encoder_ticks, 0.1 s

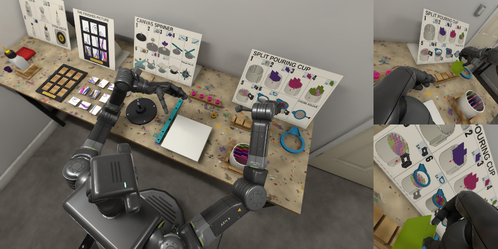R joints 101 26 -53 59 39 -82 4, 767 -291 142, 13 -36 -92, 98 17 7, 10, tips 15 29 124, 16 65 125, 6 44 64, -10 41 57, -21 40 52. L joints 82 31 -22 107 82 -85 79, 527 66 263, -18 -87 -46, -98 13 13, 96, tips 15 12 123, 21 -106 124, 4 -106 125, -13 -107 122, -28 -104 102. Torso joints 142. Camera 194 -228 899, 38 28 -88, 56 -83 -2
3199,2347,1443,2719,2492,1118,2094,10,15,29,124,16,65,125,6,44,64,-10,41,57,-21,40,52,2983,2402,1802,3268,2987,1082,2943,96,15,12,123,21,-106,124,4,-106,125,-13,-107,122,-28,-104,102,142

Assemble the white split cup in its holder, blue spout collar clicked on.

3259,2332,1459,2685,2510,1088,2043,0,15,40,121,17,54,122,6,45,63,-10,42,56,-21,41,51,2983,2402,1801,3268,2986,1082,2943,96,15,12,123,21,-106,124,4,-106,125,-13,-107,122,-28,-104,102,142
